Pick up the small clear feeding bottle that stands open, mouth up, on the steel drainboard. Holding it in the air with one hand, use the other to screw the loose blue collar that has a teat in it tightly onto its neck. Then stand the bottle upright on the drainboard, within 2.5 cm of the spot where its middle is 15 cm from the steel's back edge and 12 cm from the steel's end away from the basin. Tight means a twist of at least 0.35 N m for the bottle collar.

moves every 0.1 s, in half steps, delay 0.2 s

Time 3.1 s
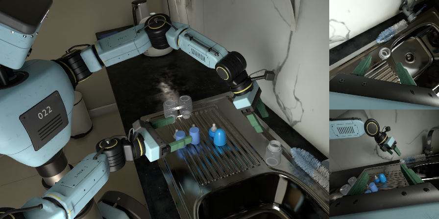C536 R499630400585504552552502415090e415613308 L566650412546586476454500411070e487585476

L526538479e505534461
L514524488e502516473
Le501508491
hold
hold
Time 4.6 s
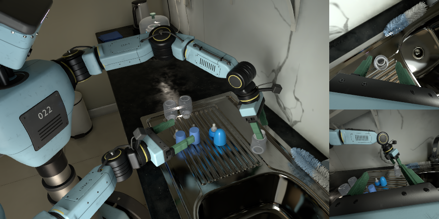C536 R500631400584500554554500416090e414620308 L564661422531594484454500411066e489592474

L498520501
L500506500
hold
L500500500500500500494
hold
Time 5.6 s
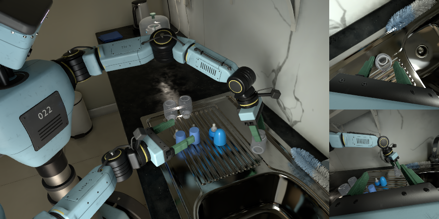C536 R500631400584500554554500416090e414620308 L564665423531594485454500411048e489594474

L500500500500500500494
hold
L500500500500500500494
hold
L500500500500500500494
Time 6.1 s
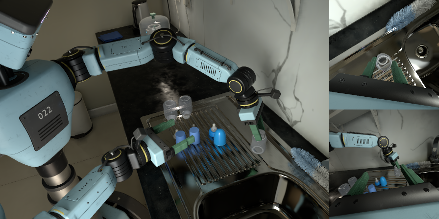C536 R500631400584500554554500416090e414620308 L564665423531594485454500411036e489594474

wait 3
L500500500500500500494
hold
hold
L499482498500498500500
L497460497500496500500
L493434499498494501500
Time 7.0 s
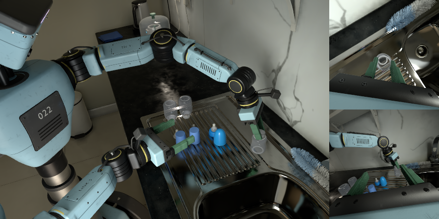C536 R500631400584500554554500416090e414620308 L564664423531594485455500411034e489594474

L491418499498492501500e493452509
L486410497500488500500
L475408493501482502500
L462420492501474502500
L452430489500466500500
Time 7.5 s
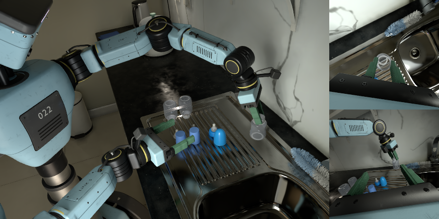C536 R500631400584500554554500416090e413620308 L560642422532594487464500407034e486582477

L438448487500458500500
L426458483500452500500e481448501
L416470481501448502500e485458495
R503500501 L411476478501444502500e489472489
R512502508 L408482477499442503500
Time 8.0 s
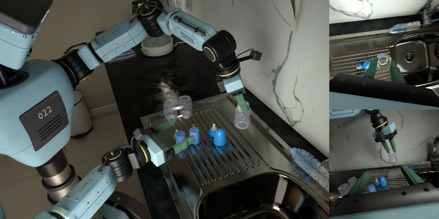C536 R500631400584500554554500416090e413620308 L540628417534594503509500400034e482569479

R524504516 L409484475498446501500
R535504522 L416488474500458500500
R540504524 L422492469501468502500
R535504522 L428496467499476503500
R526502515e516494524 L432500467498484501500e491478469
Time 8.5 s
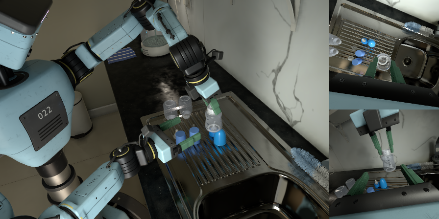C536 R507632405584500554554500416090e418622315 L519624411531594516545500411034e479562473

R512500508e508492510 L448500474500490500500
L464500480501492502500
L480502489
hold
R500500500 L500500500
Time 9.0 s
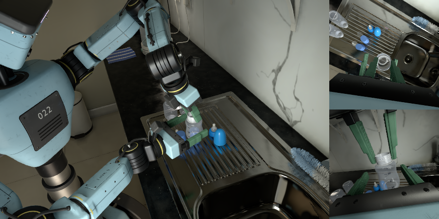C536 R510632407584500554554500416090e420621318 L507624405528594519554500416034e478558467

hold
R502500499500500500476
R504498494
R505494491500500500460
R505494491498500501460
R502496495498500501460
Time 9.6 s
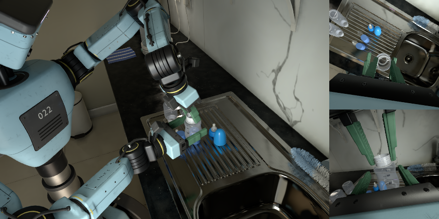C536 R511631406584500554554500416054e420621317 L507624405528594519554500416034e478558467

R500498500500500500460
R500500500500500500490 L500500500499500498504
R500500500500500500490
R500500500500500500490
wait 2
L500500500500500500504
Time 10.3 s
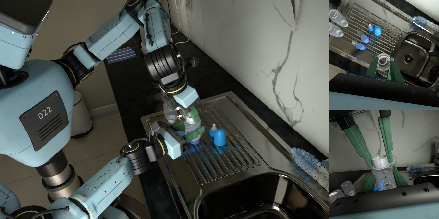C536 R511631405584500554554499416045e420620317 L507624405529594518554500416032e478558467

hold
hold
L500500500500500500528
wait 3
L500490500
L500472500
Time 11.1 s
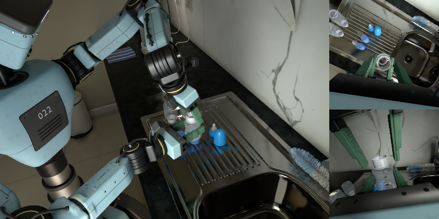C536 R511631406584500554554500416045e420620317 L507624405529594518554500416060e478558467

L505460513498498501500
L514462533497494503500
L526482558496486506500
L537512578495478509500e503516564
L539544583491470510500e506530571
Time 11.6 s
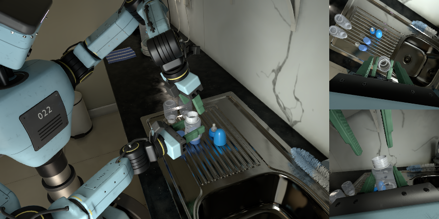C536 R511631405584500554554500416045e420620317 L511617414524595518560500420060e477557474

L534570577487466510500e510544565
L529584570485464511500e512556564
L529588566485464511500e513570562
L529590566485464511500
L529590564485466511500
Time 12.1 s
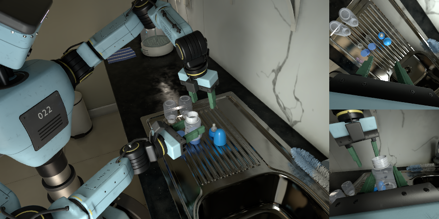C536 R511631405584500554554500416045e420620317 L519634432511599512581498441060e479571492

L526584557487470510500
L522578547490476506500e500556532
L518570538493480505500
L516568533494484502500
L513560525496490502500
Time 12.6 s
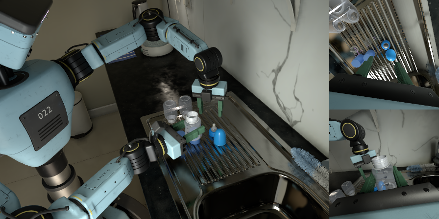C536 R511631406584500554554500416045e420620317 L525657446501600503594500465060e479586502

L509546518496494502500
L506528510
L502512504
hold
hold
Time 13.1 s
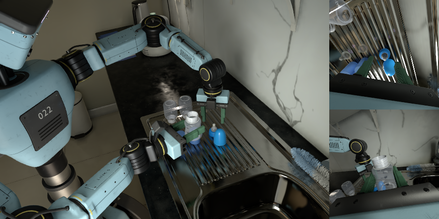C536 R511631406584500554554500416045e420620317 L527667451500600500595500470060e479591504

hold
L502518499
L504538498
L504552498
L502556499
L500548500
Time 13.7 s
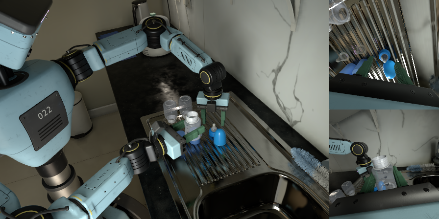C536 R511631405584500554554500416045e420620317 L528675450500600500595500470060e480594502

L499538498e506510489
L499520498e505504491
L500506500e501498497
hold
L500500500500498500491
